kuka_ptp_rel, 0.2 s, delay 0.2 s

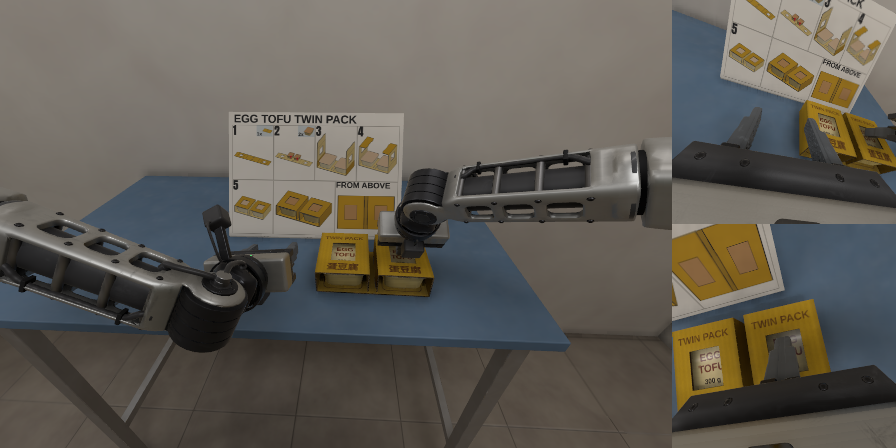R joints 104 18 -118 85 73 -55 -106, 590 -62 60, 53 3 -85, 6 -100 1, 0. L joints 103 44 -126 133 8 -80 -59, 492 168 110, 93 3 -37, 7 -99 11, 60. Torso joints 324. Base. Camera 127 11 417, 83 11 -55, 13 -99 0

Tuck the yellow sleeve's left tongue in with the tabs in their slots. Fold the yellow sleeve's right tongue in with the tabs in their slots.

R: PTP_REL {A1 1.17, A2 0.61, A3 0.81, A4 0.77, A5 1.01, A6 -0.97, A7 -0.58}
L: PTP_REL {A1 0.04, A2 -0.02, A3 0.02, A4 0.16, A5 0.00, A6 -0.19, A7 0.00}
